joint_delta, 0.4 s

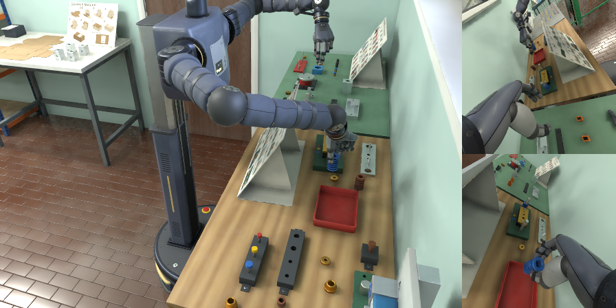R joints 94 47 -111 90 120 -43 -45, 556 -167 978, -1 0 -100, 30 95 0, 24, tips 15 26 124, 24 65 125, 6 65 125, -10 43 56, -22 42 51. L joints 103 90 -98 103 123 -75 -60, 418 399 1094, 0 0 -100, -33 94 0, 57, tips 15 -11 124, 24 -82 125, 6 -83 126, -10 -40 66, -21 -40 59. Torso joints 758. Base. Camera 582 -1195 1672, -28 78 -56, 95 32 -4

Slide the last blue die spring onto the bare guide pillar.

R497368526463527472473485t502515496i498491497m500494498r500500500l500500500 L500501500500501500499499t500500500i500500500m500500500r500500500l500500500 B500500500
